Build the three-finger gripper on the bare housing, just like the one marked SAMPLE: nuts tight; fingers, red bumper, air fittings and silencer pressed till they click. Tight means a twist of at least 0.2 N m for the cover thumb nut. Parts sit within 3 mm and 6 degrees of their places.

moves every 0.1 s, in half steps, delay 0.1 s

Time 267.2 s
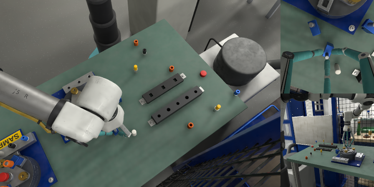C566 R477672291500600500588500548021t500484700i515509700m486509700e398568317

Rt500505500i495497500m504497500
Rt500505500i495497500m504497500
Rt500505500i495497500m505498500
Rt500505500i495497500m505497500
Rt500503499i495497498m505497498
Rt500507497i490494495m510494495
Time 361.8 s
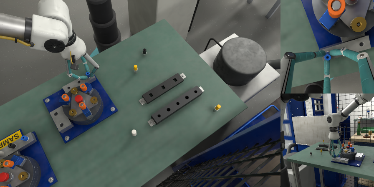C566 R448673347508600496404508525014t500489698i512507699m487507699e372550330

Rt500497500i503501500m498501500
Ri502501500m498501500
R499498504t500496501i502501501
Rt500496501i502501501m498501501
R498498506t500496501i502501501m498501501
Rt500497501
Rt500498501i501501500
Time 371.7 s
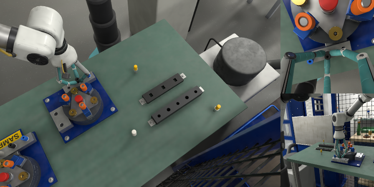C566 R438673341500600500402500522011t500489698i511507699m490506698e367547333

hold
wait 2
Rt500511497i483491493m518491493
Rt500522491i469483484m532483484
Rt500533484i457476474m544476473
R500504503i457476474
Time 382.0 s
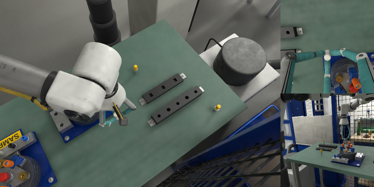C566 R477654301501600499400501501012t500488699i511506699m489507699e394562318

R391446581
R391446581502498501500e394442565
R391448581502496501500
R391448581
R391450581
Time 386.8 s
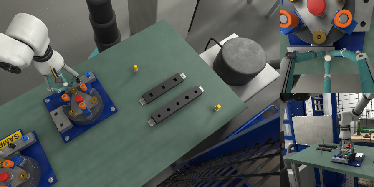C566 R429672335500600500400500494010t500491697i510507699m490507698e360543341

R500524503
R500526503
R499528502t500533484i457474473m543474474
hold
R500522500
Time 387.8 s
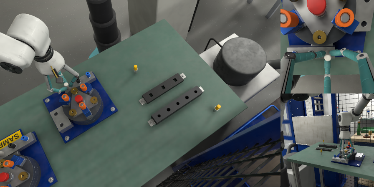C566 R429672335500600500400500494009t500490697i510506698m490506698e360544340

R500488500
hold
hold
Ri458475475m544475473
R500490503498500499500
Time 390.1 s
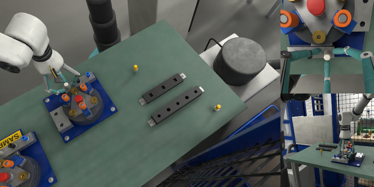C566 R429671335500600500400500494031t500478699i519511699m481511699e359543341

R518434507t500504499i495497499m505497499
R538424514t500514496i483490494m518490494e488498514
R571434524t500502499i497498499m503498499
R600452533t500496502i505503502m495503502
R624474540
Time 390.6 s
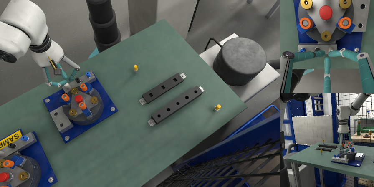C566 R433661336500600500400500495007t500488697i507504695m493505696e357542343

R634490543
R637500546
R637504546
R637504546
R637506546
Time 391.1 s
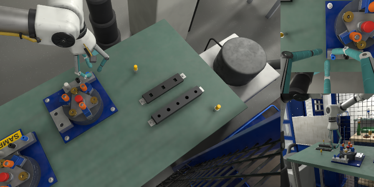C566 R458658345500600500400500494027t500480700i517510699m483510699e378555326

R634506546
R630510545e646552459
R618518540
R599528535
R567538526
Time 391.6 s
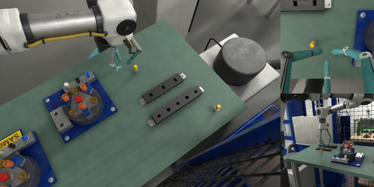C566 R485660353500600500400500494027t500480700i517510699m483510699e408568315

R540542518
R518532510
hold
hold
hold
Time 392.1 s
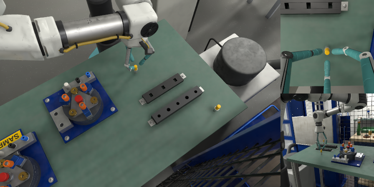C566 R494667356500600500400500494027t500480700i517510699m483510699e420573314

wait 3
R497498503
hold
hold
R497512503
R497526503
R497536503
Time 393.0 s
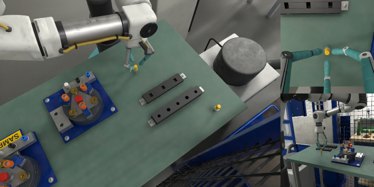C566 R494668356500600500400500494027t500480700i517510699m483510699e419573314

R497534503
R499522504
hold
R500502503
Rt500503500i498499500m502498500
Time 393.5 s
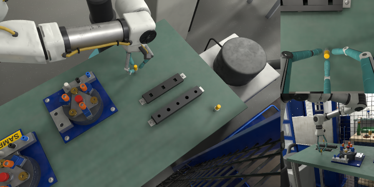C566 R494674357500600500400500494027t500480700i517510699m483510699e420575314

Rt500505500i493496500m504497500
R499498502t500505500i496498500
Rt500505500i496498500m504498500
Rt500505500i497498500m504498500
Rt500502499i498499499m502499499
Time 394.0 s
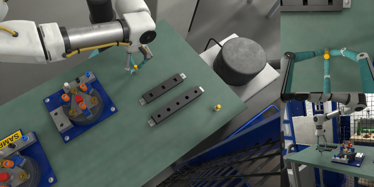C566 R494674356500600500400500494016t500486700i512507699m487507699e420575314

Rt500506498i493496498m507496498
Rt500510496i488493495m512493495
Rt500511496i487492495m514492495
Ri487492495
Rt500509497
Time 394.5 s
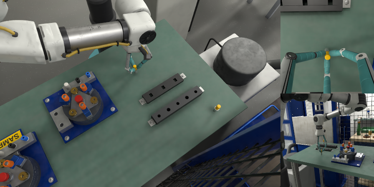C566 R493674356500600500400500494009t500490698i510506699m490506699e420575314

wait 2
R500476503
R500452503
R496422499
R488404495
R470394477
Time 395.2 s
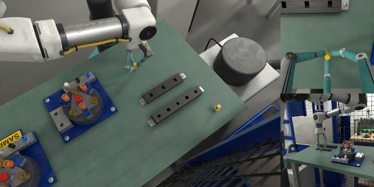C566 R494668356500600500400500494009t500490698i510506699m490506699e419573314

R449394459500498500500
R426410439
R406432425
R397450414
R392462411500498503500
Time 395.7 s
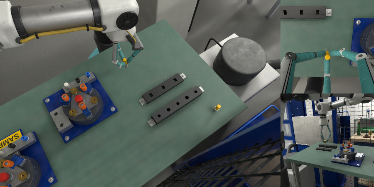C566 R483650347501600500400501494009t500490698i510506699m490506699e401563316

R391466409
R391468409
R389470408500498500500e385456573
R389470408e393462577
R391470406500498500500e405468574
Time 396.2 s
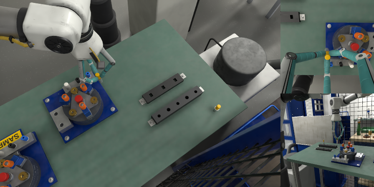C566 R462643328500600500400500493009t500490698i509506699m490506699e375553327

R389470408499498502500e419472570
R389474408499498502500e431474565
R391482409e442476558
R398510416e457486545
R409542425499498502500
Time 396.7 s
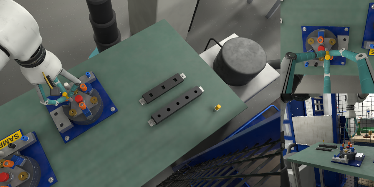C566 R440638309500600501400500491009t500490698i510506699m490506699e359547340

R435572447
R459588468
R480584486497498500500
R493570496
R497544500
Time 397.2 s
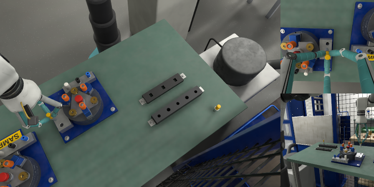C566 R428651298500600501400500490009t500490698i510506699m490506699e357546342

R500522503
hold
hold
hold
Rt500508498m513493495
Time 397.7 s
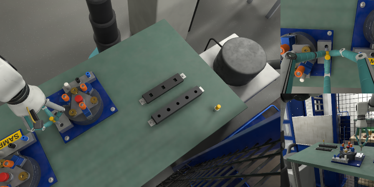C566 R427657297500600500401500490009t500490698i510506699m490506699e359547341

R500496503501500498500
R503504503500500503500
R509516502501500508500
R512526502501500511500
R510530501
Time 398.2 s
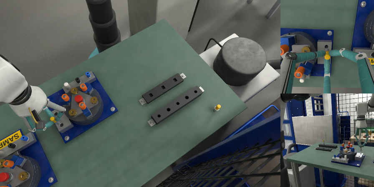C566 R428659297498600500401498490009t500490699i510505699m490505699e360547340

R504528501500500506500
R500522503
R500516506
R502514504
R500514503
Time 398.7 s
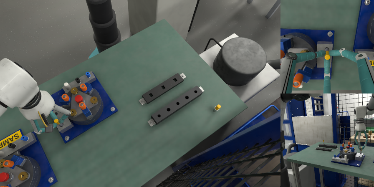C566 R428664297494600500401495490009t500489699i510505699m490505699e364549336

R500516503e504512495
R500518503
R500522503
R500522503
R500520503
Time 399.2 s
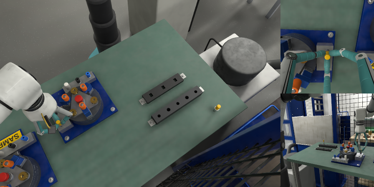C566 R428668297494600500401494490009t500489699i510505699m490505699e365550335

R500514503
hold
hold
hold
Rt500506498i490494496m510495496
Rt500502499i496498499m503498499
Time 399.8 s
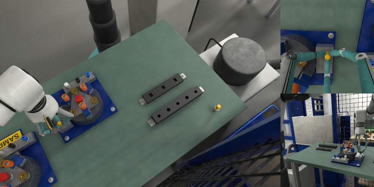C566 R428671297494600500401494490009t500490699i510505699m490505699e366551334

R500496503t500499500i501500500m499500500
Rt500499500i501501500m499501500
Rt500498500i502501500m499501500
Rt500498500i502501500m498501500
Rt500495500i504502500m496502500
Rt500495500
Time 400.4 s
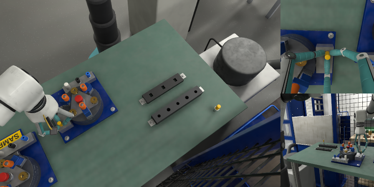C566 R428671297494600500401495490014t500487699i512507699m488507699e366551334

hold
Ri501501500m499501500
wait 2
R500476503i501500500
R500454503
R503424503
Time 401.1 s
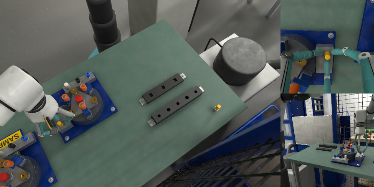C566 R428670297494600500401494490023t500482699i516509699m484509699e366551334

R509404505t500498500i501501500m499501500
R532392506500508500500
R558392510498514499500
R592418513498524499500
R616448515498528499500
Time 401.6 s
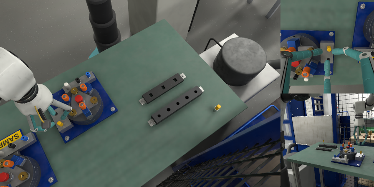C566 R432653298495600500400495493026t500480699i517510699m483510699e362548337

R635480518498532496500
R643498517498534496500
R645508518498534496500
R645512518497534497500
R645514518497534497500
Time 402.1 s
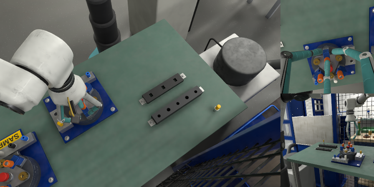C566 R458647301497600500401497514027t500480699i517510699m483510699e377554326

R643514520498534496500
R643514520497534495500e614532456
R642514519497532495500
R643512517497532495500
R645512518497532495500
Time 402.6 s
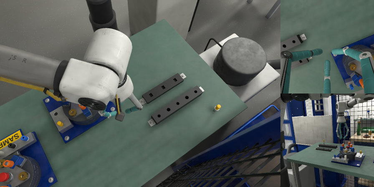C566 R486651304499600499407500537027t500480699i517510699m483510699e400561316

R643512520497534495500
R643512520497534495500
R642512519500534494500
R642512519500534494500
R642514519500534494500
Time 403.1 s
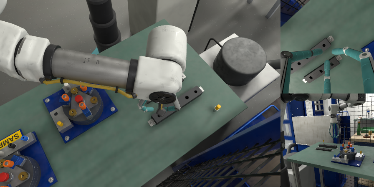C566 R515654307502600498418503557027t500480699i517510699m483510699e426567313

R643514520497532495500
R643514520497530495500
R643512520497528495500
R642514519
R638516518
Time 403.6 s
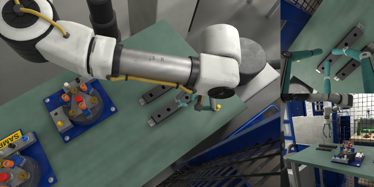C566 R544657310504600497432505573027t500480699i517510699m483510699e453572317

R623524516500504497500
R605532516
R572542511
R543546508
R517534504
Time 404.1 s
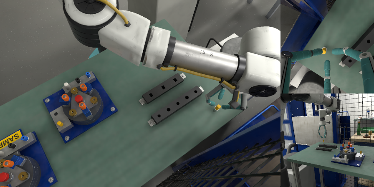C566 R568663313505600498436505577027t500480699i517510699m483510699e477575328

hold
hold
hold
hold
R497512503
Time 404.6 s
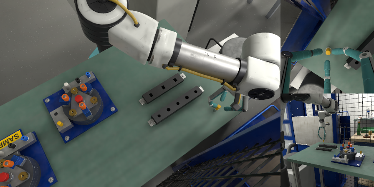C566 R571667314505600497436505577027t500480699i517510699m483510699e480578331

R497526503
R497536503
R497534503
R497524503
hold
